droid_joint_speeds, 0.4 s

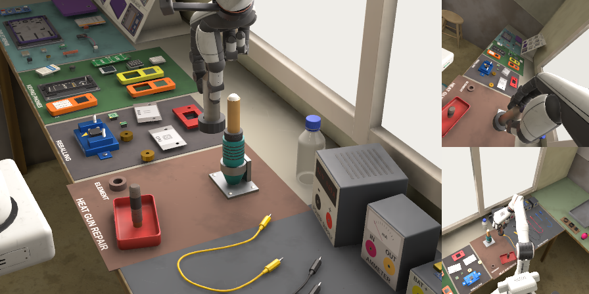R joints 35 10 88 -4 115 -149, 497 -161 284, 1 -1 -100, 26 96 0, 20, tips 21 44 176, 34 85 178, 9 85 178, -15 61 80, -31 60 73. Torso joints 507. Camera -26 -1165 844, 41 75 -52, 88 -48 -1

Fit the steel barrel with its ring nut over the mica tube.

[-0.34, 0.20, -0.43, 0.08, -0.03, 0.42, 0.96, 0.000, 0.000, 0.000, 0.000, 0.000, 0.000, 0.000, 0.000, 0.000, 0.000, 0.000, 0.000, 0.000, 0.000, 0.000, 0.000]
